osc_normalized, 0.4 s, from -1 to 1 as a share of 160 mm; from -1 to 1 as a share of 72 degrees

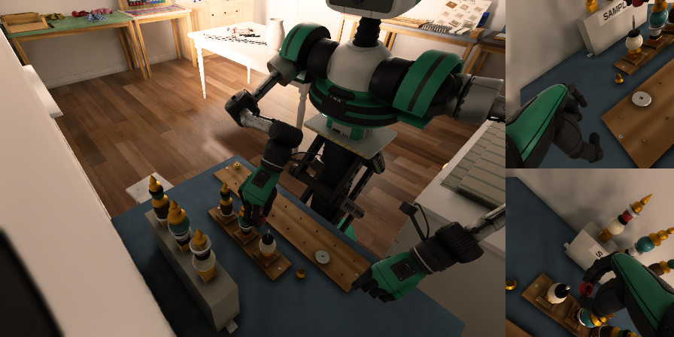R 503 84 172, -1 1 -100, 99 13 0, 22, tips 15 28 124, 23 65 125, 7 64 125, -10 42 56, -22 42 51. L 384 343 76, -4 -27 -96, -97 26 -3, 32, tips 16 -15 108, 16 -79 109, 7 -44 74, -10 -41 66, -21 -40 59. Base. Camera 797 381 702, -50 -56 -66, -75 66 1

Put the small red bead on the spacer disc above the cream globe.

[-0.008, 0.040, -0.014, 0.000, 0.000, 0.000, 0.86, 0.000, 0.000, 0.000, 0.000, 0.000, 0.000, 0.000, 0.000, 0.000, 0.000, 0.000, 0.000, 0.000, 0.000, 0.000, 0.000, 0.000, 0.000, 0.000, 0.000, 0.000, 0.33, 0.000, 0.000, 0.000, 0.000, 0.000, 0.000, 0.000, 0.000, 0.000, 0.000, 0.000, 0.000, 0.000, 0.000, 0.000, 0.000, 0.000, 0.000]
